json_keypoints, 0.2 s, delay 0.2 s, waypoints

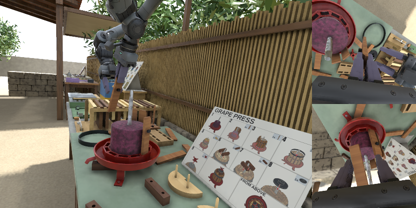R 300 -160 294, -30 50 -81, -88 -47 4, 53. L 271 -59 355, 20 -33 -92, 53 -76 38, 11. Base. Camera 228 695 396, -15 -97 -18, -99 14 9
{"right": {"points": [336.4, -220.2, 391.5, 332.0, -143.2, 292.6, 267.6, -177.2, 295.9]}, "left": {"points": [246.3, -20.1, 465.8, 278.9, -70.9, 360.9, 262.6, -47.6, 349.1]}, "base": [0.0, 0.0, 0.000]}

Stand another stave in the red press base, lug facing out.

{"right": {"points": [268.3, -295.7, 388.8, 273.7, -236.1, 278.5, 205.8, -261.5, 285.6]}, "left": {"points": [185.9, -90.2, 448.9, 211.0, -124.6, 336.2, 196.6, -111.8, 330.9]}}
